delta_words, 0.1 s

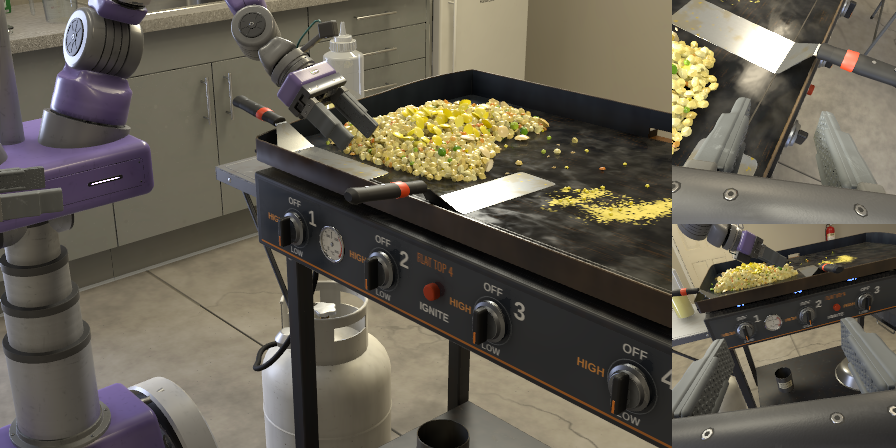R -382 410 1145, 88 7 47, 47 -2 -88, 94. L 19 416 1380, 66 59 -46, -57 1 -82, 57. Camera 1454, -1 38 93, 100 3 0

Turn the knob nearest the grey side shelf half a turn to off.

R right 0 L left 25 down 9 away 10 tipaway 1 ccw 14 tipright 7 close 4
